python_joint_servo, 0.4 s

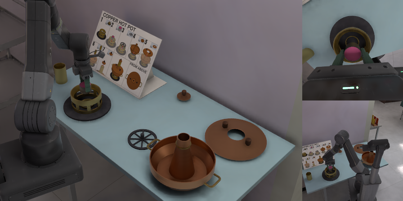R joints -58 39 102 0 39 57, 340 320 120, 0 0 -100, 1 -100 0, 51. Torso joints 491. Base. Camera -101 -1224 1262, 35 71 -61, 89 -45 0
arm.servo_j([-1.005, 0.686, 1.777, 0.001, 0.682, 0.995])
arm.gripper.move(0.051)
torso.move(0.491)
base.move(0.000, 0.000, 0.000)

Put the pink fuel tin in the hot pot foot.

arm.servo_j([-1.005, 0.826, 1.790, 0.003, 0.523, 0.993])
arm.gripper.move(0.045)
